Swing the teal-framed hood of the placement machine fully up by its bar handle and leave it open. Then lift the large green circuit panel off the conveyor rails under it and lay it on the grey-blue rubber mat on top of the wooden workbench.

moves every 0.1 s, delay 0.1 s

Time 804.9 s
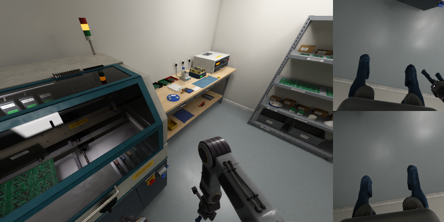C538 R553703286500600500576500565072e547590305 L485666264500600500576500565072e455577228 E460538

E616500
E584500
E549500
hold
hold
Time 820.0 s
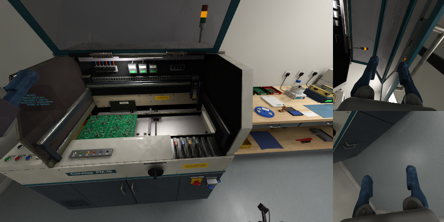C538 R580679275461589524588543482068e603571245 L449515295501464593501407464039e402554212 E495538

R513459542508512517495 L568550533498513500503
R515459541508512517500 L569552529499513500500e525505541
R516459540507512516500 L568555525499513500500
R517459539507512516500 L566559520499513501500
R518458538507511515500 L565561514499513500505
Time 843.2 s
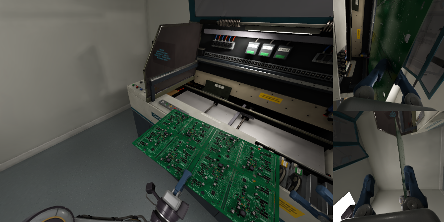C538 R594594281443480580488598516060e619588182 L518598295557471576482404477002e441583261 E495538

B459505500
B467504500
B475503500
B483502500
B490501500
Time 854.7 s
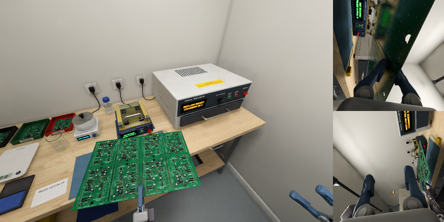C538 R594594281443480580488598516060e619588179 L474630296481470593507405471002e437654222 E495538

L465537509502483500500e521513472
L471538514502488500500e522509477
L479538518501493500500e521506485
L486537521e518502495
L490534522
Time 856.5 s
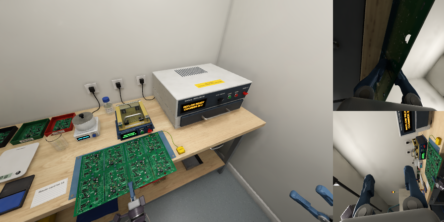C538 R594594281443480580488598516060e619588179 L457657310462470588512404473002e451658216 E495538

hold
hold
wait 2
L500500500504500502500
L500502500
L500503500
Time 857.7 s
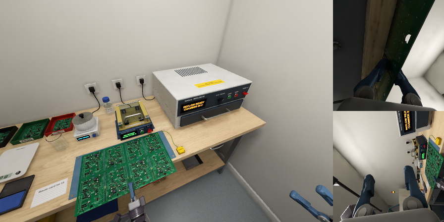C538 R594594281443480580488598516060e619588179 L457659310462468587513405471002e452658216 E495538

L499504500
L500500500500500500500
L500499500500500500500
hold
hold
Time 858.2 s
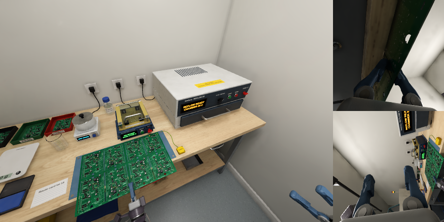C538 R594594281443480580488598516060e619588179 L457659310462468587513405470002e453658216 E495538

hold
hold
L499500500501500501516
hold
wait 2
L500499500501499500500
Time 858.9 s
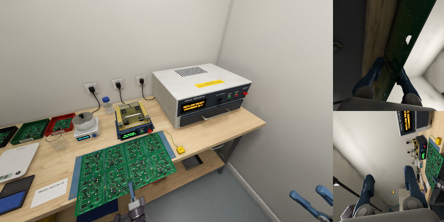C538 R594594281443480580488598516060e619588179 L457659310463467587514406470021e452658216 E495538

hold
L500500500
L501500498
L502500494
L506501487
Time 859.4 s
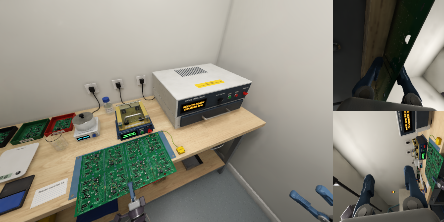C538 R594594281443480580488598516060e619588179 L457659310462466586514406469022e453658217 E495538

L509501479500500500504
L514499469
L517497461500500500515e499508469
L520493454e503508458
L522489449500500500515e506507452
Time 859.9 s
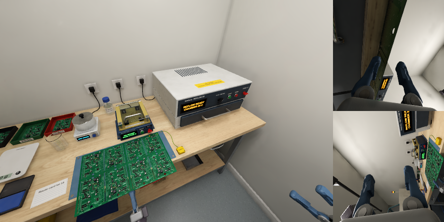C538 R594594281443480580488598516060e619588179 L462659299462467586514406470035e452660210 E495538

L522486448e508504451
L520484450501500500509e508501453
L517486459e507499462
L512489469e506498472
L507493481e505498483
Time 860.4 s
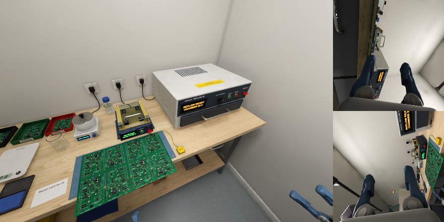C538 R594594281443480580488598516060e619588179 L471653279462467587513406470050e455662191 E495538

hold
hold
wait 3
L501500500
L501502500
hold
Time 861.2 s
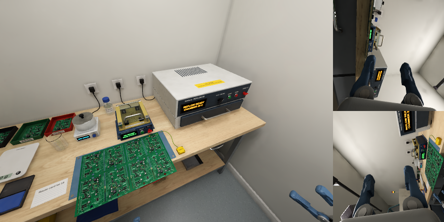C538 R594594281443480580488598516060e619588179 L472652275462466586514406469050e456661187 E495538

hold
hold
hold
hold
hold
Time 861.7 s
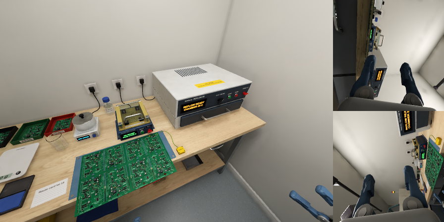C538 R594594281443480580488598516060e619588179 L472653275462466586514406469050e456661187 E495538

hold
hold
hold
hold
hold
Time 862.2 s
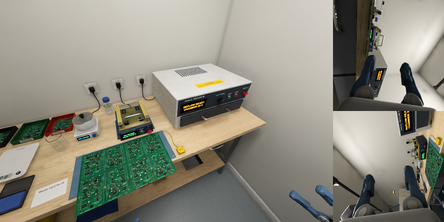C538 R594594281443480580488598516060e619588179 L472653275462466586514406469050e456661187 E495538

done
